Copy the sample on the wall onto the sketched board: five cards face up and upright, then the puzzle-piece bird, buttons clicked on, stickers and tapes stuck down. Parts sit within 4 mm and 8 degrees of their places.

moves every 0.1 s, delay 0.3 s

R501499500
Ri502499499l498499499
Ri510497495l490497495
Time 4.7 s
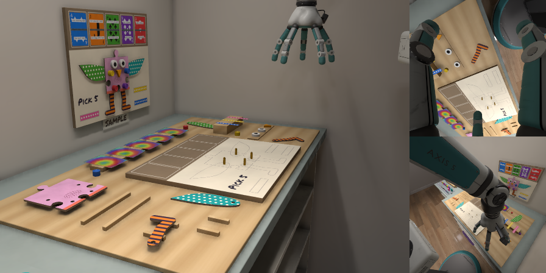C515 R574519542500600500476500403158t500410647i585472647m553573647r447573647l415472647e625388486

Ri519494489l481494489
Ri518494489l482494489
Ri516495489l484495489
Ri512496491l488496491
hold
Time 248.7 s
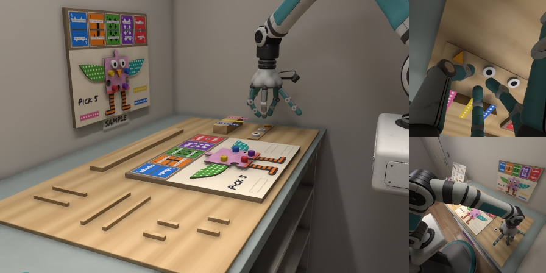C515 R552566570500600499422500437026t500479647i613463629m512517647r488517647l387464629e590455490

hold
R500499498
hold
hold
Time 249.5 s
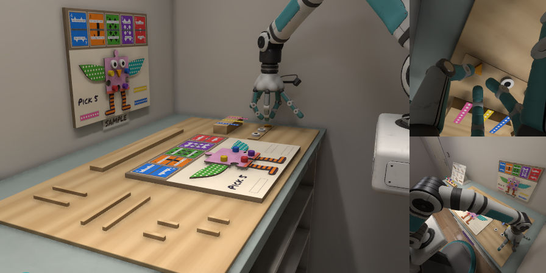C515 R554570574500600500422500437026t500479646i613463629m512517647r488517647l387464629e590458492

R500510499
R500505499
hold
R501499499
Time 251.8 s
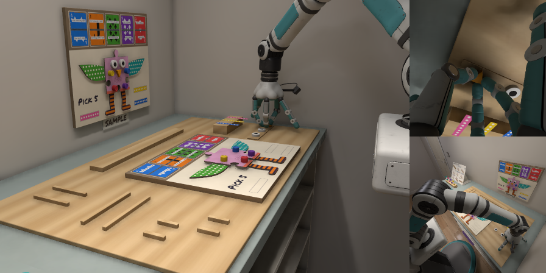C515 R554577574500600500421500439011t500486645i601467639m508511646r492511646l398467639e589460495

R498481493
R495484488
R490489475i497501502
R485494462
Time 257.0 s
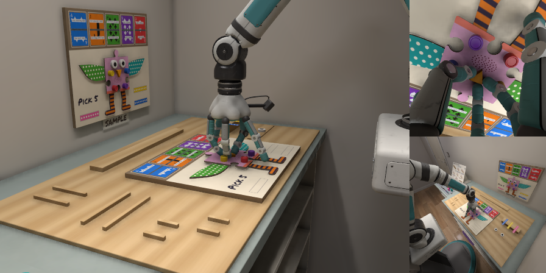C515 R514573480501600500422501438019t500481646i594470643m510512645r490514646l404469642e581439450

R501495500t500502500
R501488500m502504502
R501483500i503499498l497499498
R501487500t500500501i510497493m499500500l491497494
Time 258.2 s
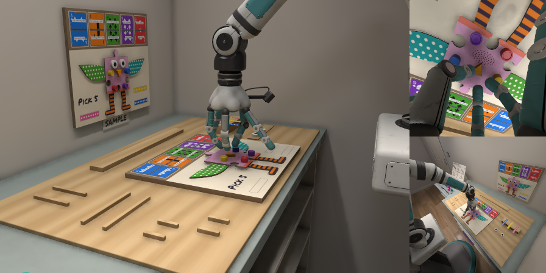C515 R515567480500600500422500438025t500479647i609465633m512517647r488516646l393465635e584437448

R519499546500522500500
R521499549500524500500i504499496
R521499550500525500500
R521499550500525500500
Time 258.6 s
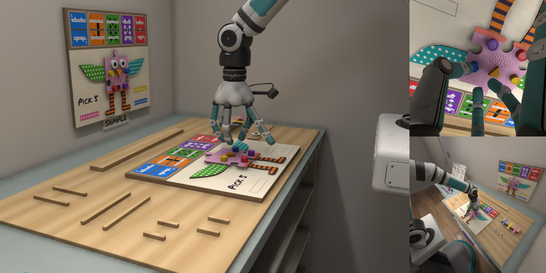C515 R520566493500600500410500456033t500475647i609465633m515520647r486520647l393465634e586438453

R521499549501524500500
R521499549501524500500
R521499549500524500500
R520500548500524500500
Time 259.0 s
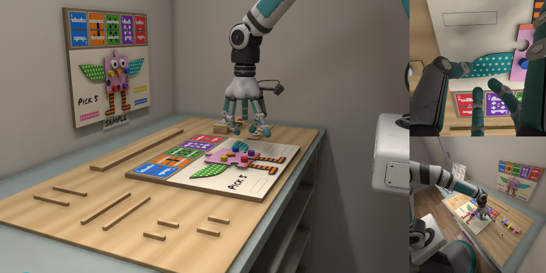C515 R529566515500600499400500493034t500475647i609465633m515520647r486520647l393465634e587440462

R518501542501521499500
R515503533501517499500
R508508520501510500500
R504512508501504500500
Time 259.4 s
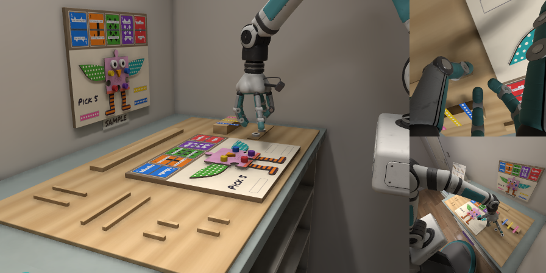C515 R537566537499600499404500530034t500475647i609465633m515520647r486520647l393465634e587444472

R501508502
hold
hold
R501499498
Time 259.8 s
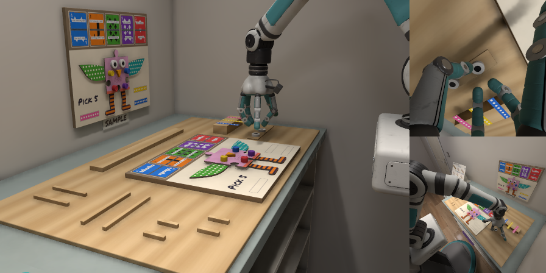C515 R541570544500600500409500542034t500475647i609465633m515520647r486520647l393465634e587447477

R501501499
R501508499
R501515499
R501515499
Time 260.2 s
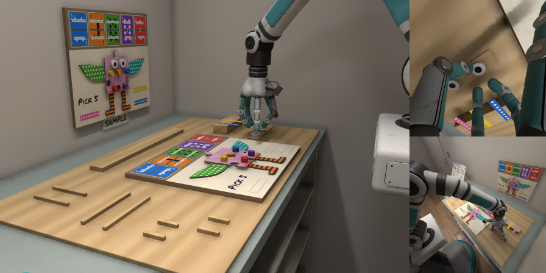C515 R540570544500600500409500542034t500475647i609465633m515520647r486520647l393465634e586447477

R501511499
R501505499
hold
hold
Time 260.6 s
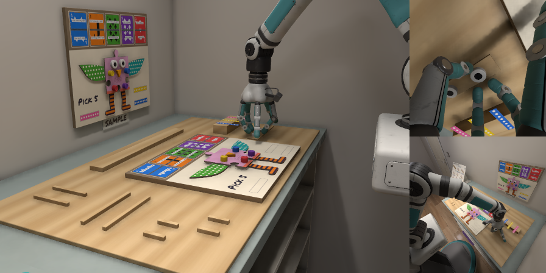C515 R541576544500600500409500542034t500475647i609465633m515520647r486520647l393465634e585449479

hold
hold
R501500499
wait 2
R501501499t500504500m498497500r502497500l494498495
R501502499t500505500m497496500r503496500
R501504499t500505500m497496500r503496500
R501505499t500505500m497496500r503496500
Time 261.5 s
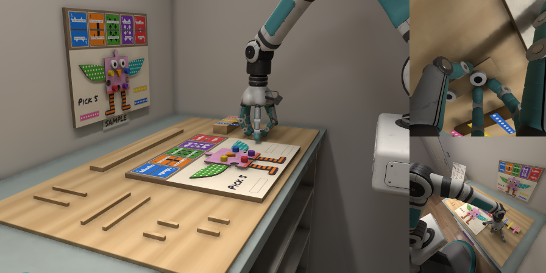C515 R541577544500600500409500542033t500475647i609465633m514520647r486520647l393465634e585449479

R501506499t500501500m497496500r503496500
R502507498
Rt500504498m499500500r501500500
Rt500508496i502499498m498498498r502498498l501500500
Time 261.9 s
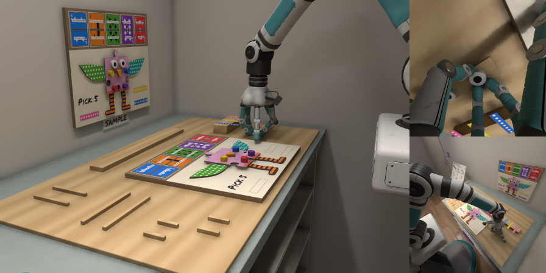C515 R540577544499600501409499542023t500480647i609465633m511516646r489515646l389464631e585449479

Rt500511495i498500501m496495497r504495497l504501504
Ri495501504r504495497l506502506
Ri495502504l506502505
Ri497501503l506502505
R502505499i498501501
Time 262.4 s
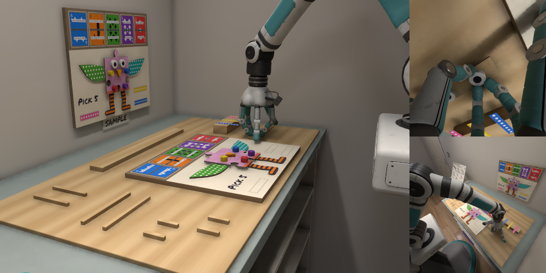C515 R540577544499600501409499542021t500481647i606465635m511515645r489515646l392465634e585449479

R502498499
R502489498i497501502l502501501
R501481498t500508496i494502504m496493496r505493496l502501501
R500478498
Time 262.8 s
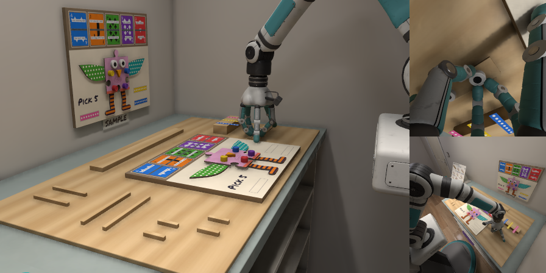C515 R540577544499600500409499542021t500481647i601467639m510515646r489515646l398467639e585449479

R498481495l504501503
R495484489l505502503
R488489476500499500500l504501502
R482494463500498500500l500500499
